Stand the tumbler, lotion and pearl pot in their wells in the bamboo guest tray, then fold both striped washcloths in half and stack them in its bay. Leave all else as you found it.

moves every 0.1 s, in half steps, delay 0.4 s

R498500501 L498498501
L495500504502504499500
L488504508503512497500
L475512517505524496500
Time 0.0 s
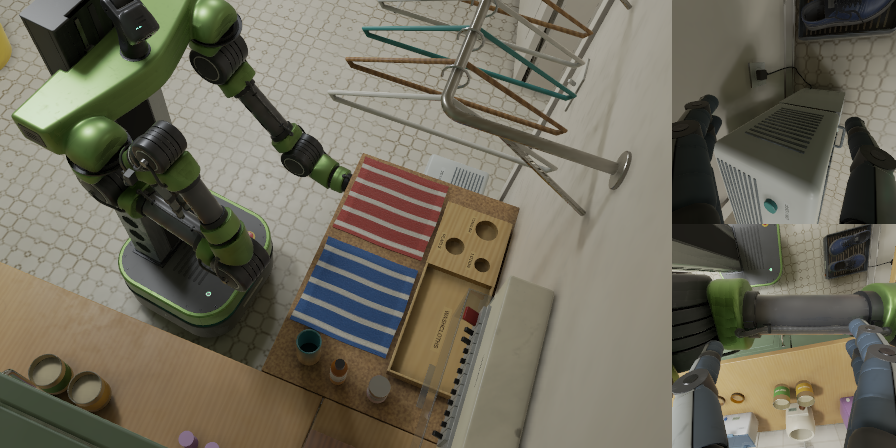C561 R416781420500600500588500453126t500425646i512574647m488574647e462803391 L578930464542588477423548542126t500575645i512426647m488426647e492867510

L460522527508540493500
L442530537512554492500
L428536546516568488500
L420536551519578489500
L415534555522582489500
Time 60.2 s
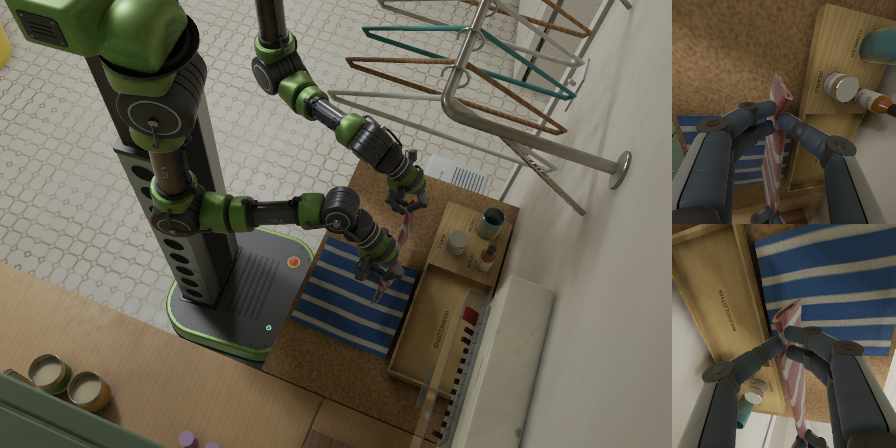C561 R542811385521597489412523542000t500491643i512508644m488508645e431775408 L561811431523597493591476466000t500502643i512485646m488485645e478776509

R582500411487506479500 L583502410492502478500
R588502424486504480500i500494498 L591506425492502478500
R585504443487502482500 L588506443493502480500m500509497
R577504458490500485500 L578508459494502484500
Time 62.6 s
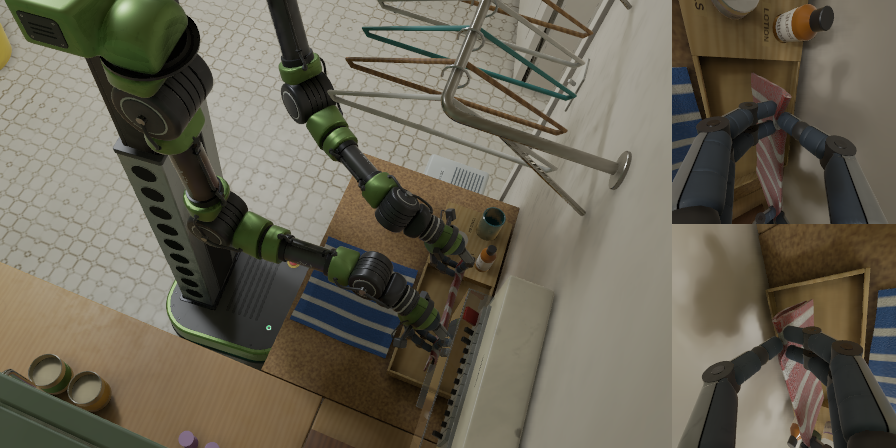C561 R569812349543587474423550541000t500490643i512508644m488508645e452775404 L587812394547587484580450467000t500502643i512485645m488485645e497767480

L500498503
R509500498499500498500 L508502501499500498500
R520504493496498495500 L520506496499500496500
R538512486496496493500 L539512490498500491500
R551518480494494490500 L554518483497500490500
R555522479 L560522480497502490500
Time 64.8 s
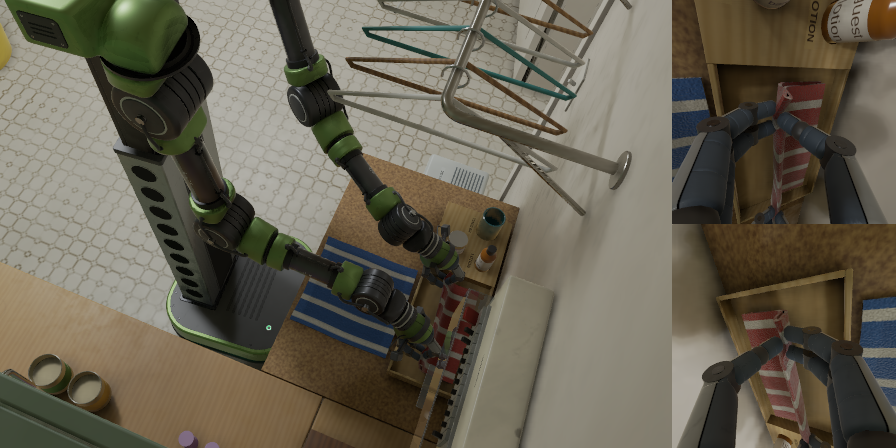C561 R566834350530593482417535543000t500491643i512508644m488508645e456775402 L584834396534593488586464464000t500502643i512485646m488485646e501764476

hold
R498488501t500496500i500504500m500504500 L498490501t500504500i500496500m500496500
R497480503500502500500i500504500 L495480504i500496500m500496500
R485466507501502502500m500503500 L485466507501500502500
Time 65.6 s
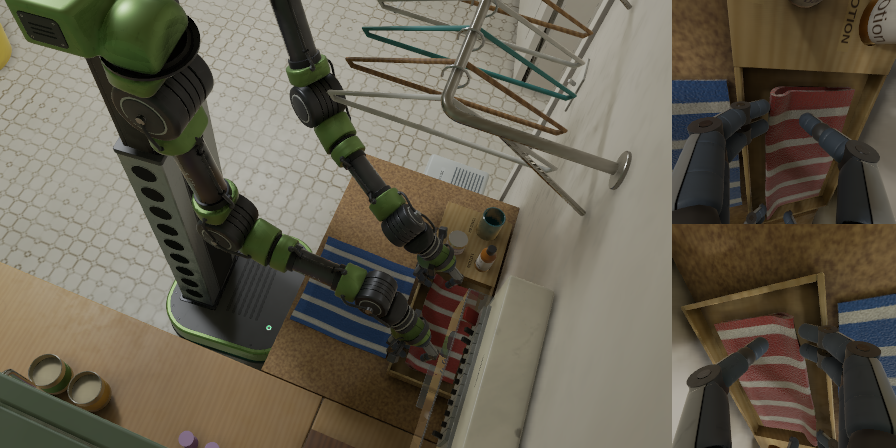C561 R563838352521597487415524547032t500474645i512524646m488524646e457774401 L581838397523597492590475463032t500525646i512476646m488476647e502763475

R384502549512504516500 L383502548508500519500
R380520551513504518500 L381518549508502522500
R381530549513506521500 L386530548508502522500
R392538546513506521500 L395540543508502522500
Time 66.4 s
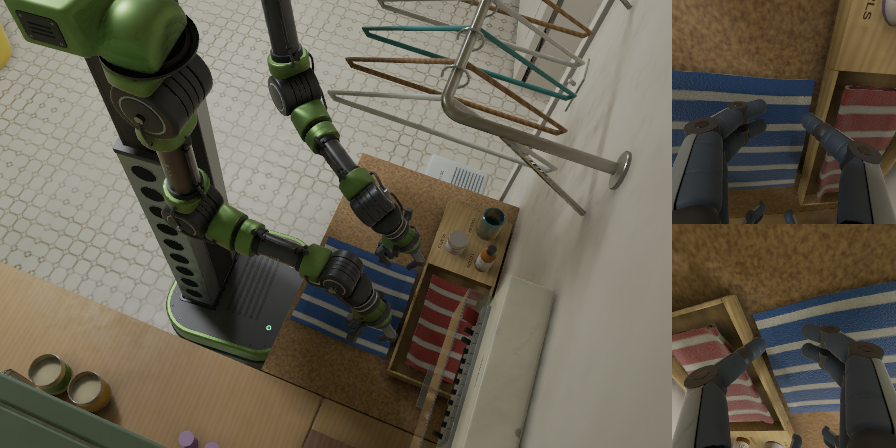C561 R535834363508600495415510552036t500473645i512526646m488525646e437776410 L554834408509600497592491462036t500527646i512474647m488474647e488772490

R491528505 L491528505
R497516503501500502500
R498506501 L498506501
hold
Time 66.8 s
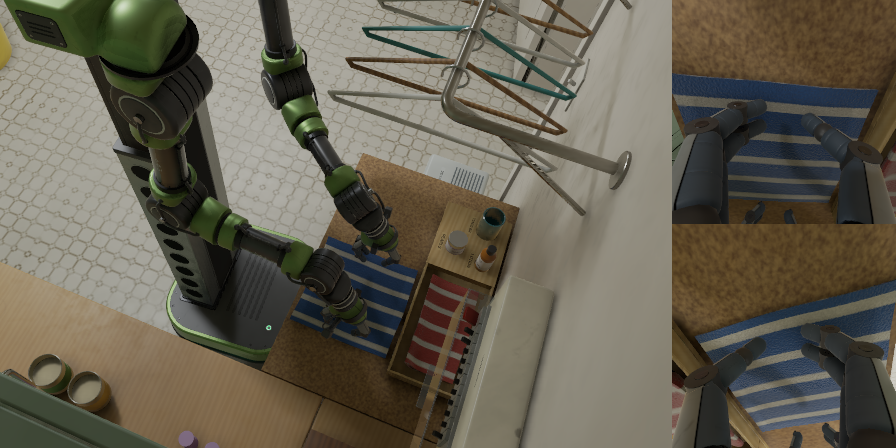C561 R522841368500600500416500554036t500473645i512526646m488525646e429775413 L541841413500600500592500461036t500527646i512474647m488474647e484774495

hold
hold
hold
R497502503 L498502504
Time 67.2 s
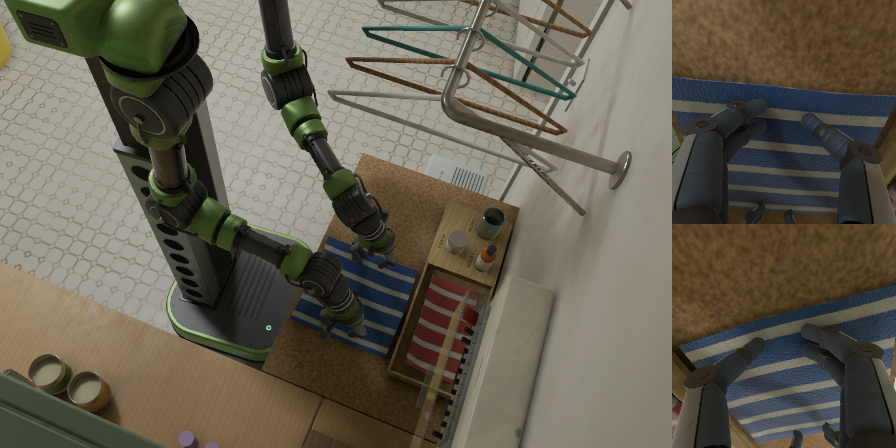C561 R521845369499600501416498554036t500473645i512526646m488525646e429775413 L540845414499600501592502461036t500527646i512474647m488474647e484773495

R495506504 L495508507
R494510505 L492512509498500501500
R494510505 L492512507
R495508504 L495510504
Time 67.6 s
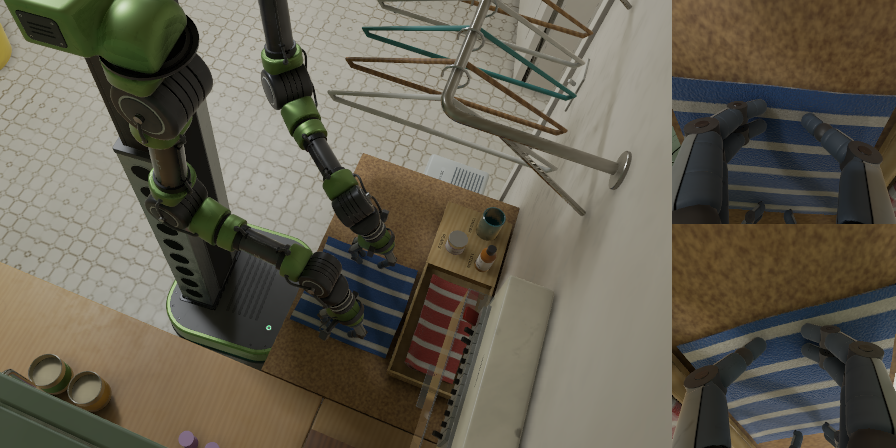C561 R521845369499600501416498554036t500473645i512526646m488525646e429775413 L540845414499600501592502461036t500527646i512474647m488474647e484773495

R497506503 L495510504
Rt500504500i500496500m500496500 Lt500495500i500504500m500504500
L497506503
Ri500496500m500496500 Lt500499500i500504500m500505500
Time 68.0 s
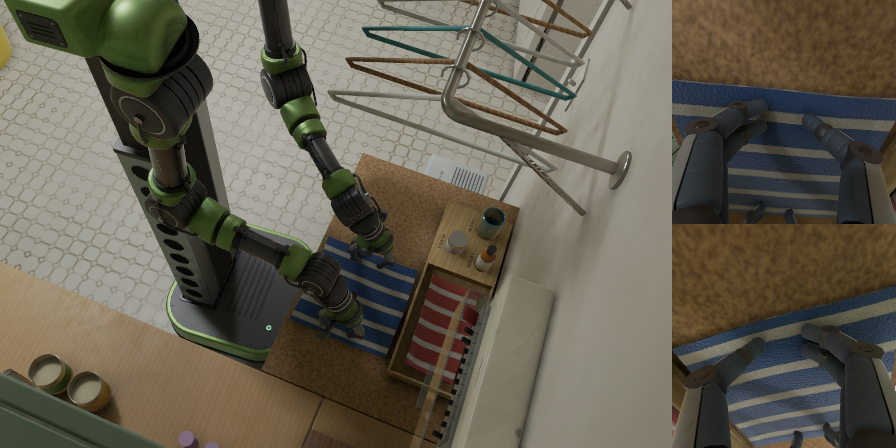C561 R520846369499600501416498554036t500472645i512525646m488525646e429775413 L539846414498600500592502461036t500528646i512474646m488475646e483774496

Rt500499500i500495500m500495500 Li500505500m500505500
Ri500495500m500495500 Li500505500m500505500
Ri500495500m500495500 L497506503i500506500m500505500
R498504501500498500500i500494500m500495500 Lt500499500m500506500
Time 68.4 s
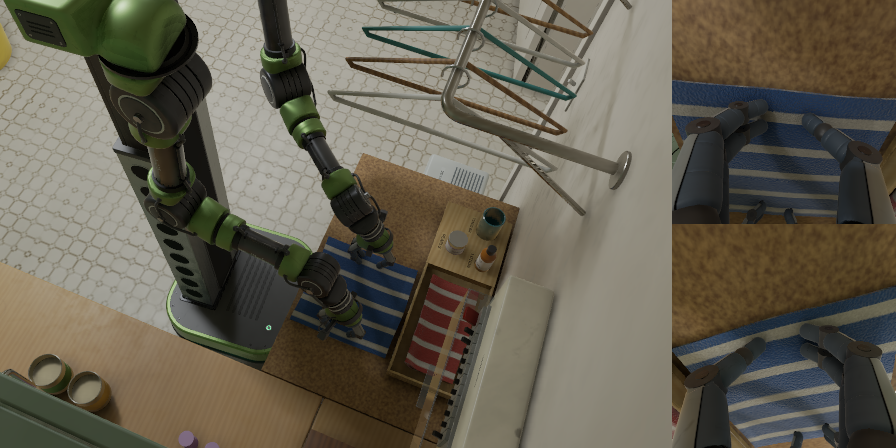C561 R520846369499600501416499554035t500472645i512524647m488524647e429775413 L539846414499600500592501461035t500528646i512475647m488476647e483774496

Ri500494500m500495500 Lt500499500i500506500m500506500
Ri500493499m500494499 Li500502499m500506499
Ri500498499m500494499 L500506503m500507499
R503504500m500494499 L501504502m500507499
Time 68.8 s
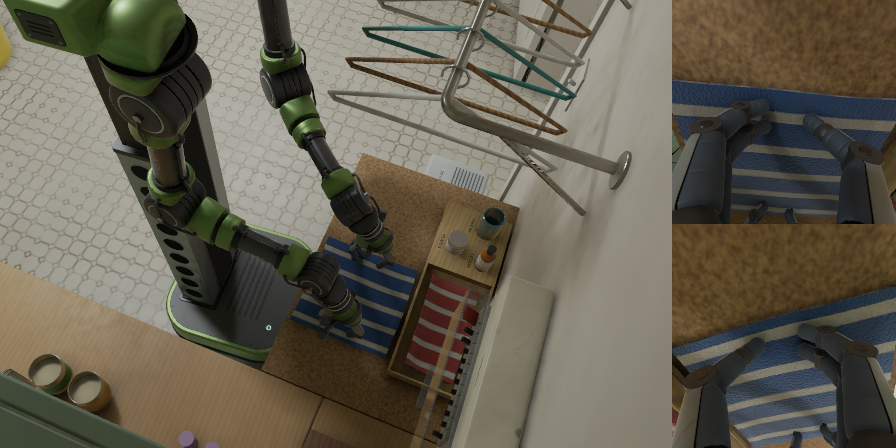C561 R520846369499600501416499554033t500471645i512522647m488520647e429775413 L539846414498600500592501461033t500529646i512477647m488480647e483774496

Rm500495500 Lm500506500
Rm500495500 L500506503t500499500i500501500m500506500
Ri500499500m500494500 Lm500506500
Rt500499500m500493499 Lm500507499
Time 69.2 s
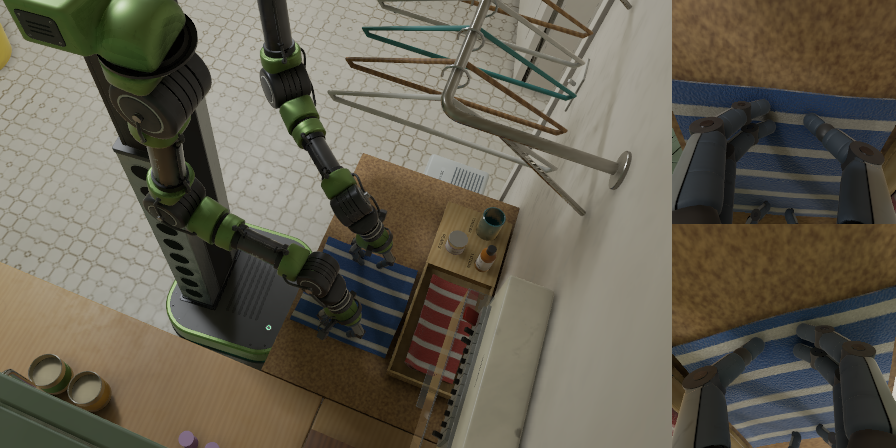C561 R520846369499600501416499554031t500471645i512521647m488516647e429775414 L539846415498600500592502461031t500529646i512477647m488484647e483774496

Rt500503499i500496499m500495498 Lt500495499i500503499m500505498
Rt500510498i500492498m500491496 L501506502t500488497i500508498m500510496
Rt500516496i500487496m500487494 Lt500482494i500512496m500514493
Rt500515496i500488496m500487495 Lt500484495i500512497m500514494
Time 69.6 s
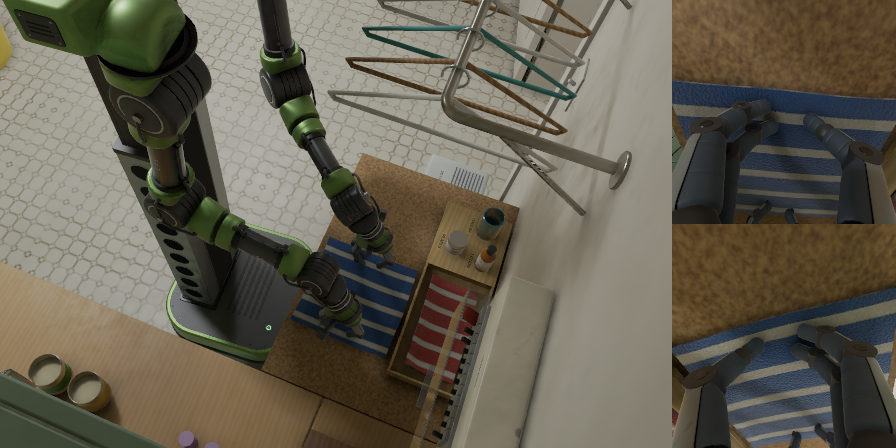C561 R520846369499600501416498554030t500471645i512522647m488515648e429775413 L539846415498600500592502461029t500529646i512478647m488488648e483774496

R500500500t500512496i500489496m500490496 Lt500488496i500509497m500511495
Rt500508498i500492498m500492498 Li500507499m500508498
Rm500493498
Rt500506499i500496500m500492498 Lt500493498m500508497
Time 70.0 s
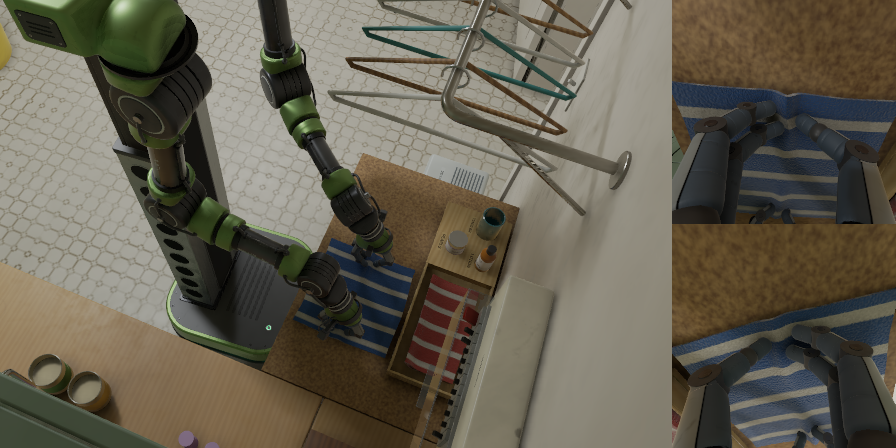C561 R520847369499600501416498553012t500481643i512514645m488506644e429775413 L539847415498600500592502461009t500517642i512486644m488496644e483774496

Rt500507498i500495499m500491497 L498500501t500492498i500504499m500509497
R498498501 L498498501
R498488501t500508497i500495499m500490497 L498488501t500491498i500504499
R498474501499502498500t500509497 L497474503500498497500t500491497m500510496
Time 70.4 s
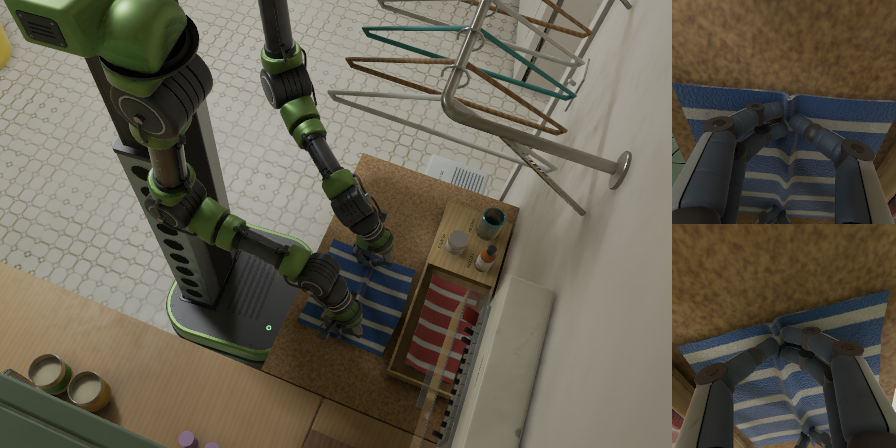C561 R520847369499600501415498553001t500486642i512506643m488503644e429775413 L539847415498600500592502461002t500515642i512492643m488499644e483774496

R498448501497502497500m500490496 L497448503499498496500t500490497i500504499m500511496
R498424501496502495500t500510496i500495498 L497424503498498494500t500490496i500505498
R500400500496500495500i500494498m500490495 L497402503498498494500m500512495
R501388502495500494500 L500388503498498491500t500489496
R507382499493500492500 L507380499498498489500
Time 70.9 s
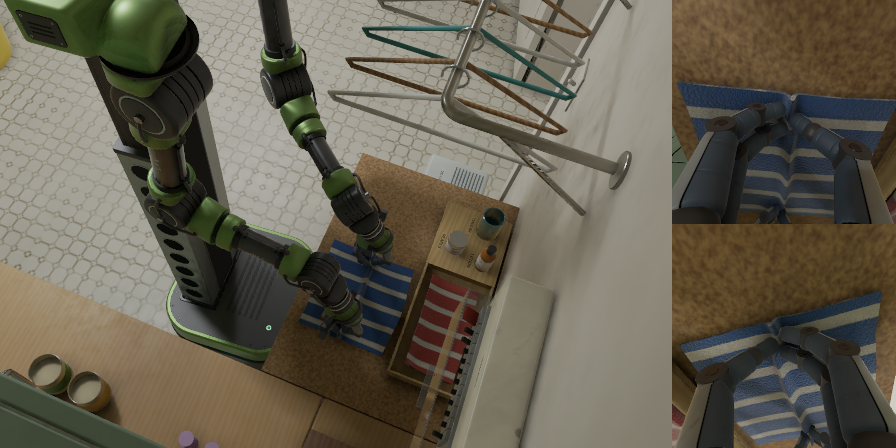C561 R520845369499600501416499554000t500486643i512505644m488502645e428775414 L539845414498600500592502461001t500514643i512493644m488498645e483774496

R516382494491500487500m500489495 L516380494497500484500
R535390486487500482500 L535392486493500480500i500505498
R556406476483498477500t500511496 L554408477491500474500m500513494
R582432466479496473500 L580432468490500469500
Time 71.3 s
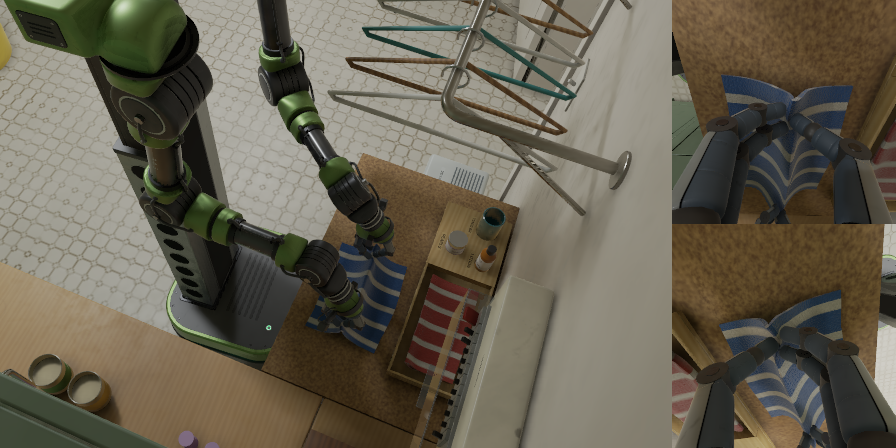C561 R521831369502600499416502554000t500486643i512504644m488502645e426774415 L539831414502600499593498463001t500514643i512494643m488499646e482774498

R601454458480496470500 L601454458488500465500t500488495
R617474452480494470500 L617476452488500465500
R623486450481494472500 L623488450488500465500
R623496450482494473500 L624496451490500469500
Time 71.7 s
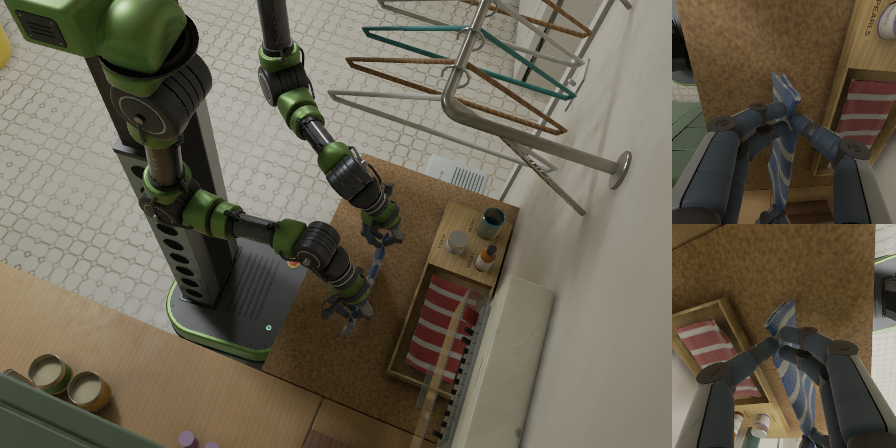C561 R526813367511599492416513553000t500486643i512504644m488501645e427774414 L544813412513599495592487463001t500514644i512495643m488499646e482774497

R618502454483496475500 L618502454491500471500
R607506458486496478500 L607506458492502475500
R591506464487498482500 L592508466493502480500
R567506474491498487500 L569508475494502487500
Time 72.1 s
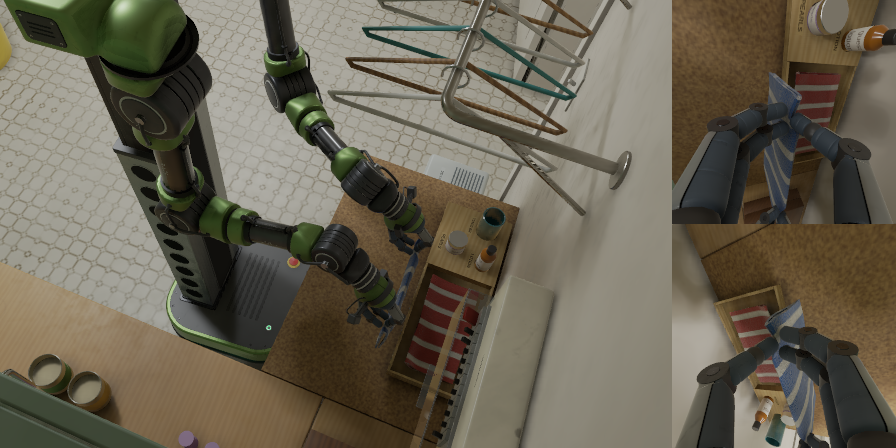C561 R544807359527595482418532548000t500486643i512504644m488501645e436776410 L562807404531595490588468464001t500515644i512495643m488499646e487772491

R545504482 L547506484495500491500
R525502492498498494500 L525504492
hold
hold
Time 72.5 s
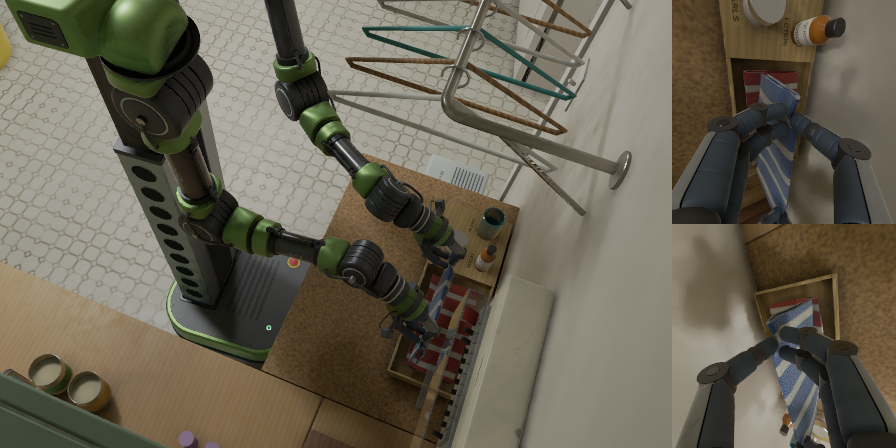C561 R563808352538589475422546543000t500486644i512504644m488501645e448776405 L581808397544589486582454466000t500515644i512495643m488499646e494769483

L500498503499500498500
hold
hold
hold
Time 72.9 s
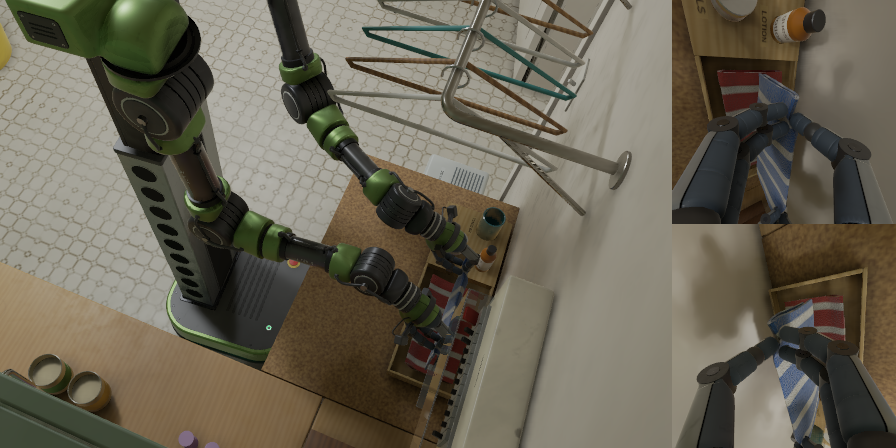C561 R569809349542587474424549542000t500486644i512504644m488501645e452775404 L587809394547587484580451466000t500515644i512495643m488499646e497767480

hold
R498498501
L498498504
L500498506
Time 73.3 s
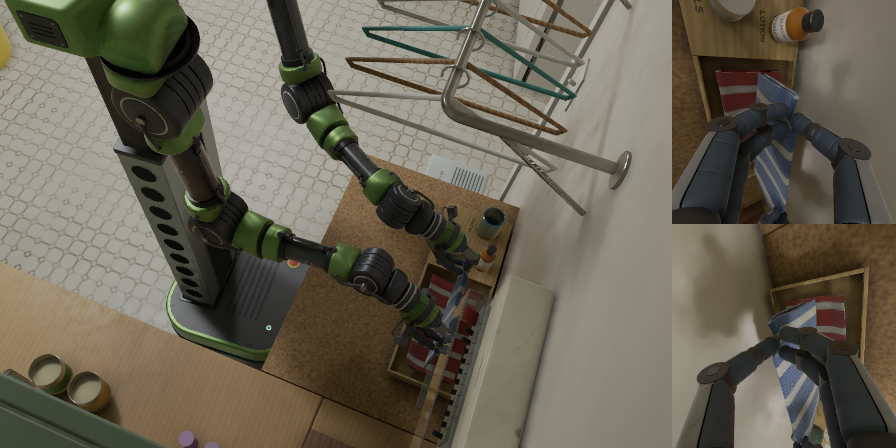C561 R569808349542587474424550541000t500486644i512504644m488501645e452775403 L587809394547587483580450467000t500515644i512495643m488499646e497767480

hold
hold
L498498504
hold
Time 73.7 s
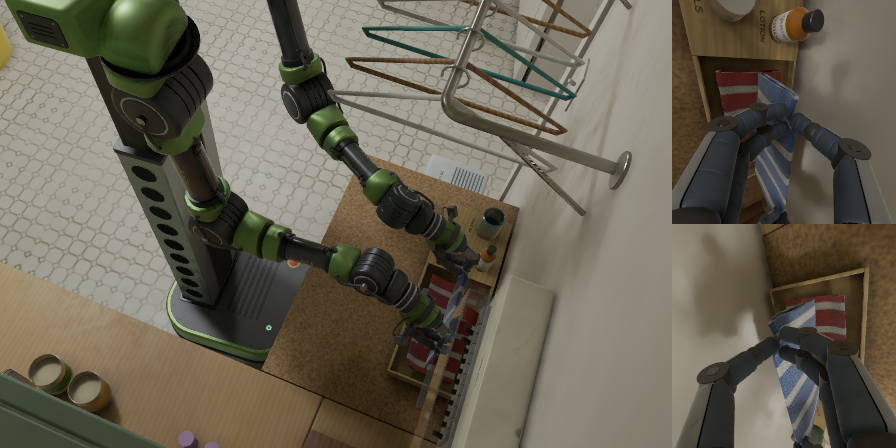C561 R569809349542587474424550541000t500486644i512504644m488501645e452775403 L587809394547587483580450467000t500515644i512495643m488499646e497767480

hold
hold
hold
hold
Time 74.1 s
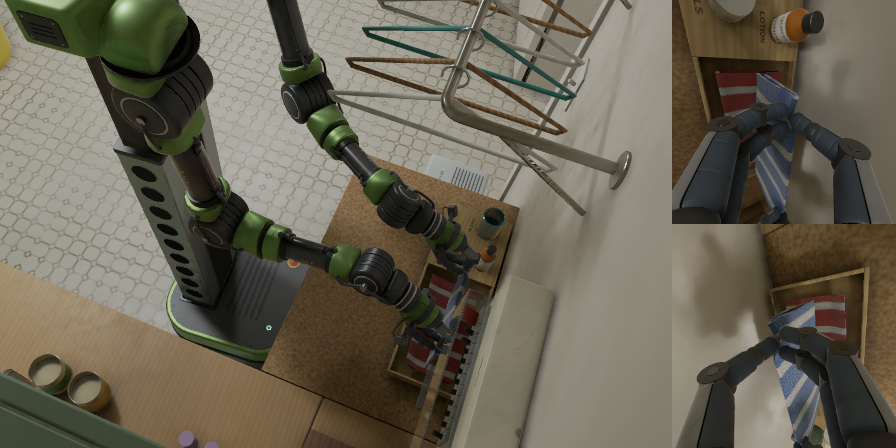C561 R569809349542587474424550541000t500486644i512504644m488501645e452775403 L588809394547587483580450467000t500515644i512495643m488499646e497767480

hold
hold
hold
R506502498499500498500 L507502499500500497500
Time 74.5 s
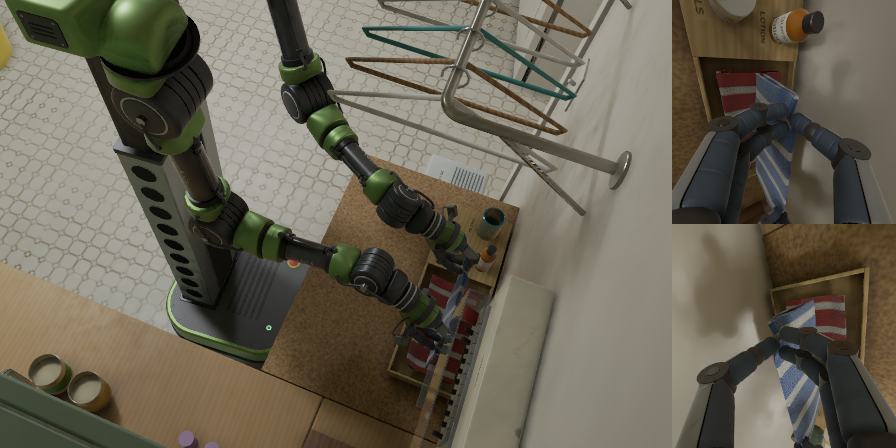C561 R569809349542587474424550541000t500486644i512504644m488501645e452775403 L588809395547587483580450467000t500515644i512495643m488499646e497767480

R516504494496498495500 L517504496499500496500
R534510487495496494500 L535510488498500491500
R550516481492494491500 L548516482497500490500
R555522479495494491500 L554520480497500490500
R553524478496496493500 L552522481
R535526486 L536524487
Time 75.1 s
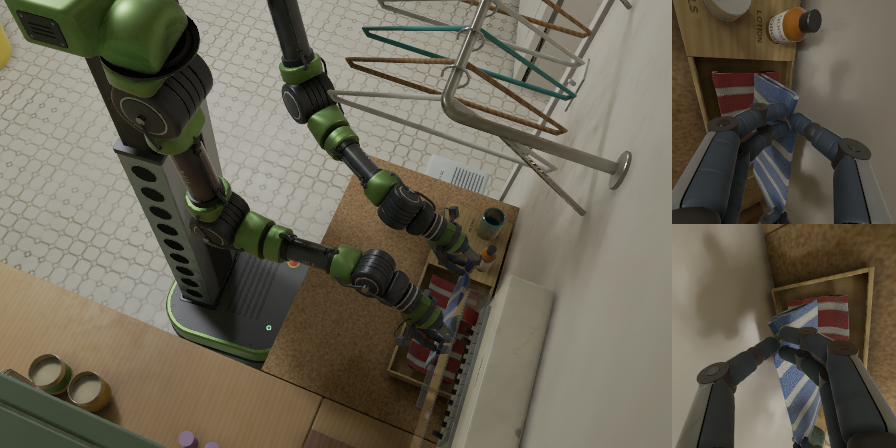C561 R571809348544586473424551540000t500486644i512504644m488501645e453775403 L589809394549586483579449467000t500515644i512495643m488499646e498766480

R515528495499500498500 L516528497
R488530505500500500500 L488532508501500502500
R466534516501502504500 L467534517501500504500
R452536520505502509500 L453538522502500509500
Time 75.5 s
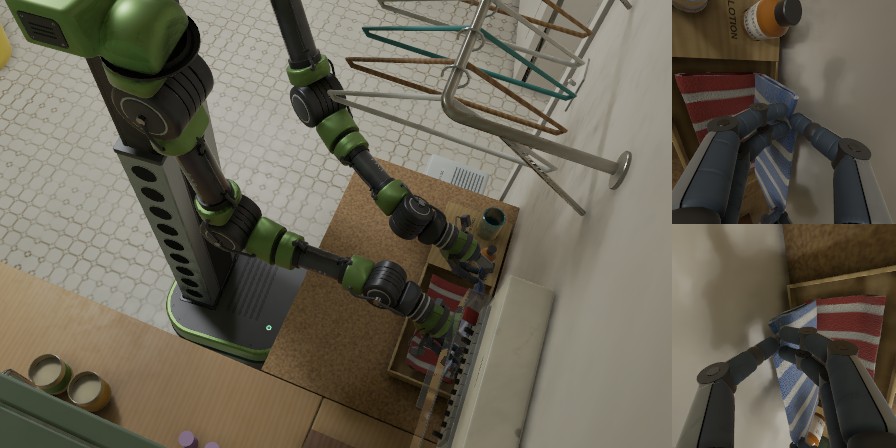C561 R580813345548583472425555537000t500486644i512504644m488501645e459774400 L598813390552583482577445467000t500515644i512495643m488499646e502763475

R449540523506502513500 L449540523503500513500
R449542523509502516500 L447544524507500518500
R450544522510504518500 L450544522507500520500
R453548519513504521500 L453546522508500525500
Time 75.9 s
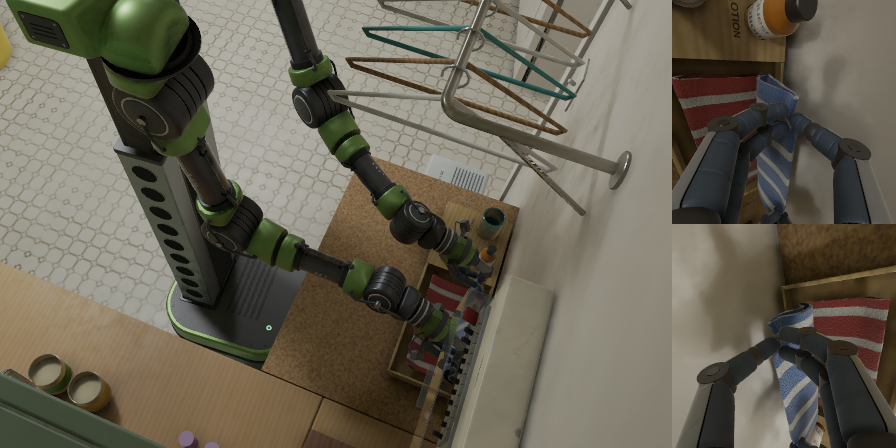C561 R578819345547584472425554537000t500486644i512504644m488501645e460774400 L597818391551584482577446467000t500515644i512495643m488499646e504762474

R455548518515504524500 L456548519509498526500
R459548517517502525500 L460548518509498526500
R462548517515502524500 L462548517509498526500i500504499m500512494
R469538513513502521500t500507497i500500499m500497497 L471538515507500523500t500493497i500499500m500504497
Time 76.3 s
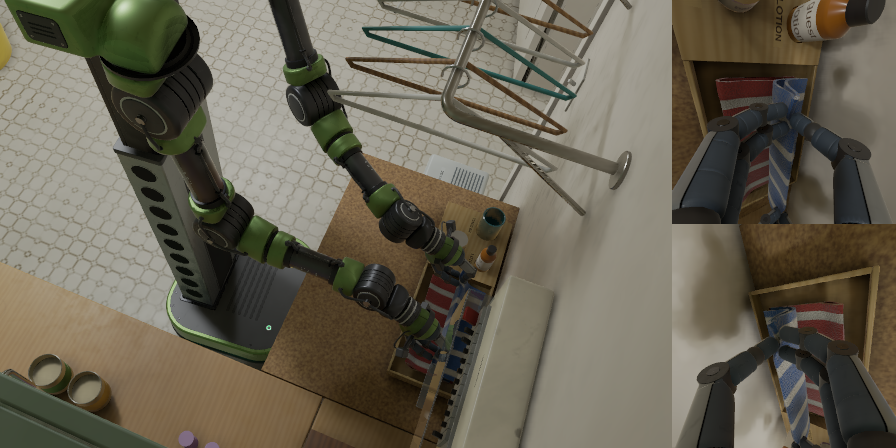C561 R570826349539589476421545541000t500486644i512504644m488501645e455775402 L588826394543589485582455465000t500515644i512495643m488499646e500764477

R477528510509502516500t500498500i500510501m500510500 L478528511506500519500t500501500i500490502m500490500
R487516506t500492502i500517502m500520501 L487516509t500508502i500484503m500480501
Rt500490503i500516503m500520502 Lt500510502i500484503m500479501
R497500503t500492502i500510502m500514501 Lt500508502i500490502
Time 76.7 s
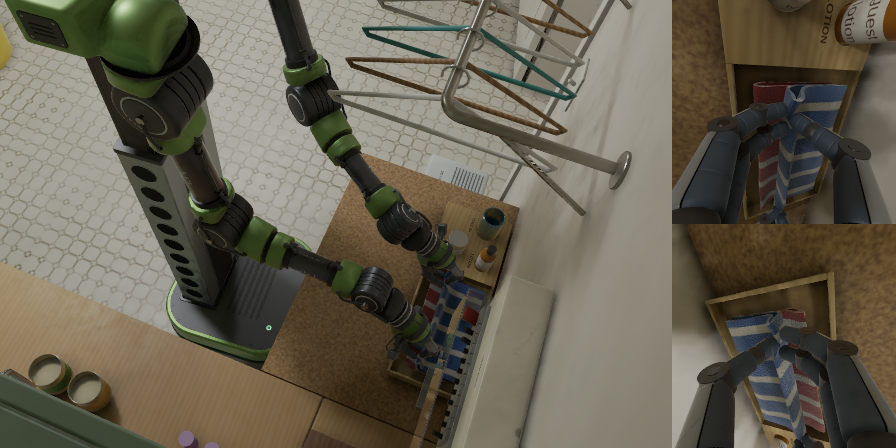C561 R564833351528595483417532545000t500486643i512504644m488501645e455775402 L582833397531594490588467464000t500515644i512495643m488499646e500764477

R497496503i500505501 L497498503t500503501i500496501m500494500
R497488503500502500500t500496500i500504500m500504500 L497490503t500503500i500496500m500496500
R495478504i500504500m500504500 L495478504t500503500m500497500
R488456508500504500500t500489500i500511500m500511500 L488456505t500511500i500488500m500489500
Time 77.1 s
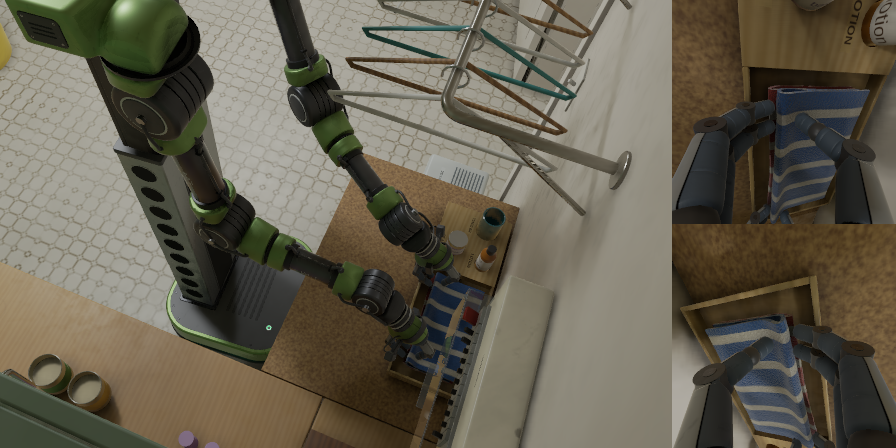C561 R561837352521597486415525547023t500479645i512520646m488519647e456775402 L579837398523597492590475464024t500522645i512480646m488481647e501764476

R476438512500504500500t500497500i500504500m500503500 L477438510t500503500i500497500m500497500
R459422520500504500500t500490500i500510500m500509500 L459422517t500509500i500491500m500491500
R440416525500504500500t500487500i500514500m500513500 L438416527t500514500i500487500m500486500
R422416532500504500500t500487500i500513500m500513500 L424416534
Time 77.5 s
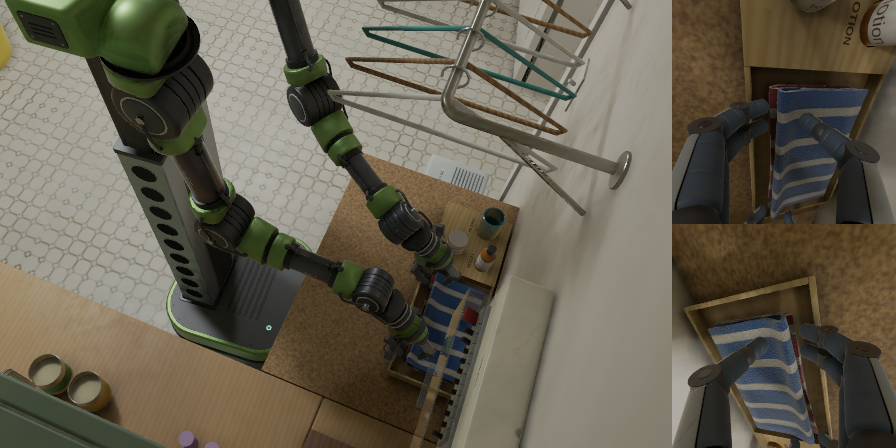C561 R561836352520597486415525547032t500475646i512524647m488524647e455775402 L579836398523597492590476464032t500525646i512476647m488476647e501764477

R411422537500504500500 L412422539
R406434541500504500500 L405434540
R408446540 L406446538
R422460532 L421460534
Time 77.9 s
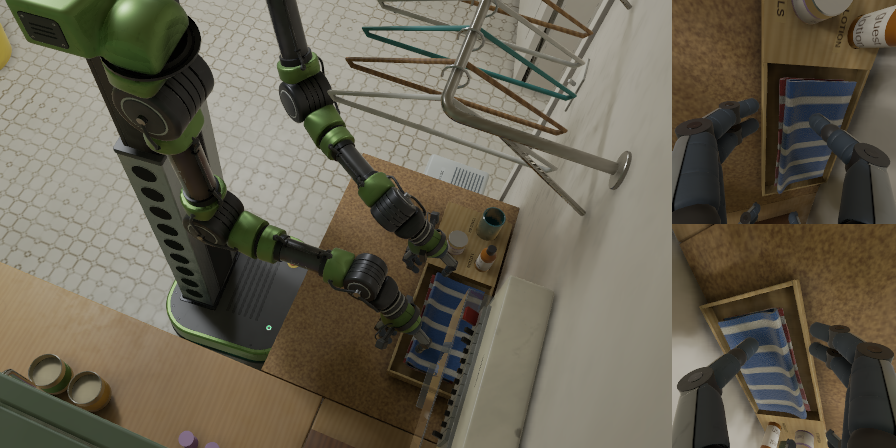C561 R554823355520597486417525549059t500461646i512538647m488537647e449776404 L572823401523597492590475464058t500539646i512463647m488463647e495768482

R443472525 L443472525
R468484515 L468484515
R485492507 L485494507
hold
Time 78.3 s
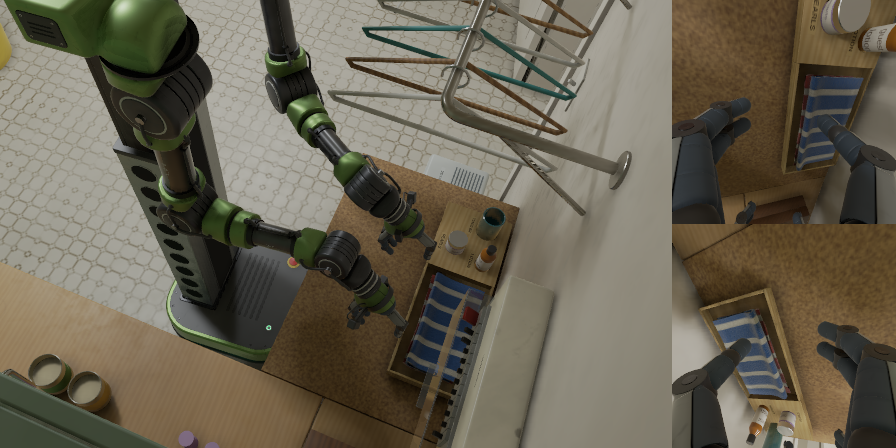C561 R541814360520597485418525551069t500456646i512543647m488542647e436776410 L559814406524597492590475464069t500544646i512458647m488457647e487772491

hold
hold
hold
hold
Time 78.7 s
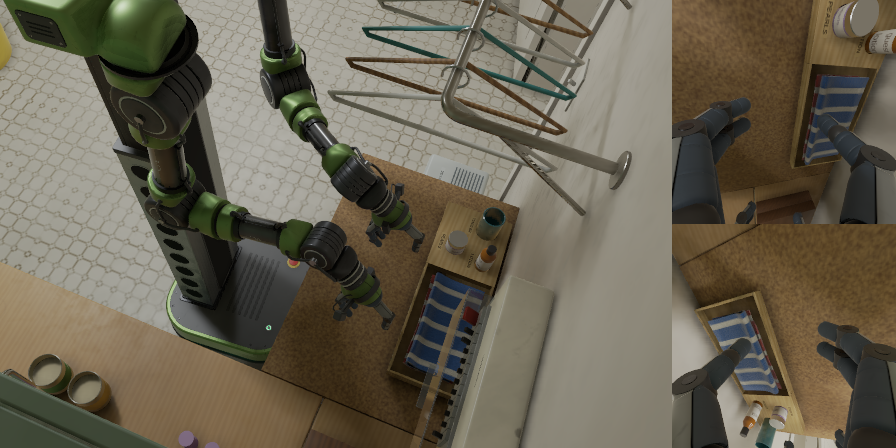C561 R533810363520597486418525551069t500456646i512543647m488542647e429775413 L552810409523597492590475464070t500544646i512458647m488457647e483774495

R497498503
hold
R498500504
hold
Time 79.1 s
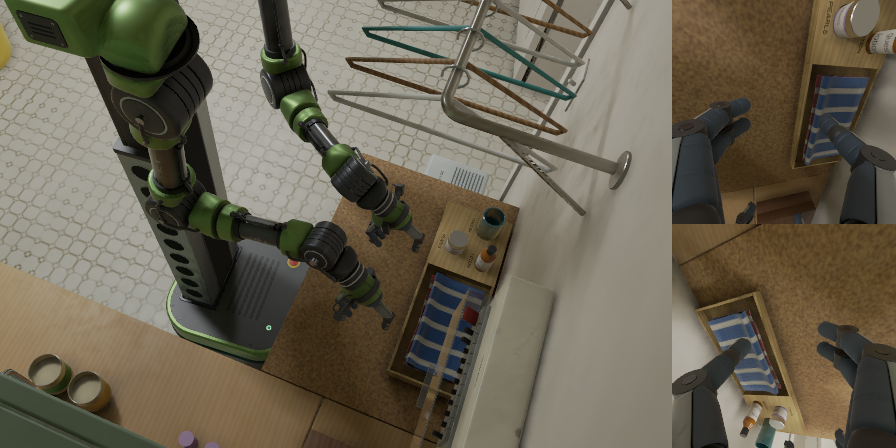C561 R533810363520597486418525551069t500456646i512543647m488542647e429775413 L552810409523597492590476464070t500544646i512458647m488457647e483774495

hold
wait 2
R498498501
hold
hold
